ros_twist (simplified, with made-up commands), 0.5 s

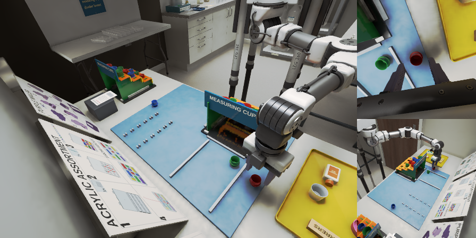R 803 213 73, 0 0 -100, 28 96 0, 52. Base. Camera 1145 234 554, -56 -51 -66, -61 79 -9

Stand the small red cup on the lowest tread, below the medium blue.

twist: {linear: {x: 0.000, y: 0.000, z: -0.055}, angular: {x: 0.00, y: 0.00, z: 0.00}}
gripper: {position: 0.052}
cmd_vel: {linear: {x: 0.000, y: 0.000}, angular: {z: 0.000}}
